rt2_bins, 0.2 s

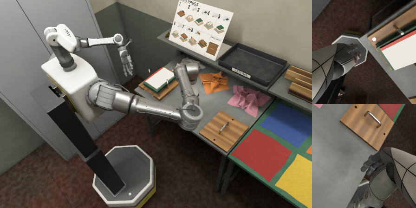R 561 -293 977, -8 58 -81, -12 -81 -57, 68, tips 11 4 134, 25 88 136, 6 89 136, -11 89 131. L 513 180 1016, -10 -95 -30, 23 -31 92, 19, tips 30 -105 101, 29 -152 108, 6 -128 133, -19 -156 105. Base. Camera -156 -923 2050, 38 53 -76, 70 -70 -14

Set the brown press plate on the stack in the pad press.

0 133 94 120 108 125 130 106 129 130 128 128 127 128 128 127 128 128 128 128 128 128 128 128 128 128 207 128 128 128 128 128 128 128 128 128 128 128 128 128 128 128
